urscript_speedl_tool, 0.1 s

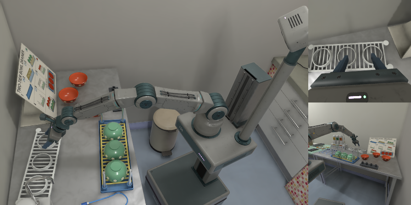R -407 1119 750, -58 81 -6, -11 0 99, 70. Base. Camera 2047, 8 72 69, 99 -11 0

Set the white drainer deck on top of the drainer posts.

speedl(in_tool([0.012, -0.013, 0.088, -0.05, 0.17, 0.09]), a=5)
rq_move(92)
set_base([0.000, 0.000, 0.00])
